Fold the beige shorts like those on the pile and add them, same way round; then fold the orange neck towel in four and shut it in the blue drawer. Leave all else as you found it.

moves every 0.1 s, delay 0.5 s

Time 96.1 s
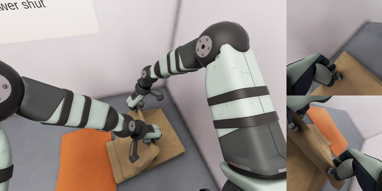C549 R493636347517598507409519463002t513526604i518541605m504540606r489540603e538536314 L509637309500600500407500462002t512477604i518462604m504462606r489461603e449532281 E483549

R505502501 L505503501
R508505502501500498500 L509505502500500501500
R511507503502500497500 L511507503e504513508
R513509503502500496500 L514509504500500501500e500518511
R514509504501500496500 L514510504500500501500e500520512
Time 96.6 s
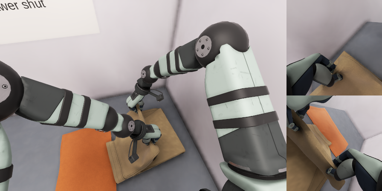C549 R493636347517598507409519463002t513526604i518541605m504540606r489540603e538536314 L509637309500600500407500462002t512477604i518462604m504462606r489461603e449532281 E483549

R513510505501500497500 L514510504500500501500e502521511
R514510505502500497500 L514510505500500501500e502520510
R514511505502500496500 L515510505499500502500e503522510
R514510504501500496500 L515510504e503523510
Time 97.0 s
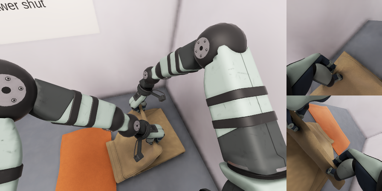C549 R497639349521597509410522463002t513526604i518541605m504540606r489540603e538537314 L513640311499600499407499462002t512477604i518462604m504462606r489461603e451535283 E483549

R514511504501500496500 L514511504e504524509
R513511504502500496500 L514511504500500501500e505522507
R513511504502500496500 L514511504i496522486e507522506
R513511504502500497500 L514511504500499502500e507524506
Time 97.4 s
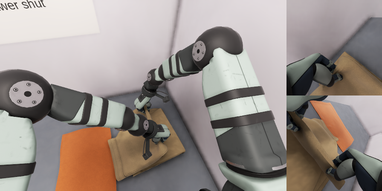C549 R503643351525596510411527464002t513526604i518541605m504540606r489540603e538539315 L519644313497600499407497462002t512477604i518462604m504462606r489461603e451543287 E483549

R513511504501500497500 L513511504e508523505
R513512504501500497500 L513511504500500501500t506460478e509523504
R513512504501500497500 L513512504499500501500e510524503
R512512504502500497500 L513512504499500502500e511525502
